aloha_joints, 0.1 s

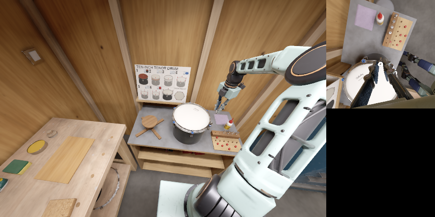R joints 42 38 35 88 -24 61 -123, 546 -170 291, 0 0 -100, -85 -53 0, 15. Torso joints 430. Base. Camera 0 144 809, 70 7 -71, 11 -99 0
[0.735, 0.664, 0.614, 1.540, -0.420, 1.071, -2.147, 0.11, 0.430, 0.000, 0.000, 0.000]

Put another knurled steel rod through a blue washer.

[0.664, 0.650, 0.674, 1.521, -0.436, 1.123, -2.229, 0.06, 0.430, 0.000, 0.000, 0.000]
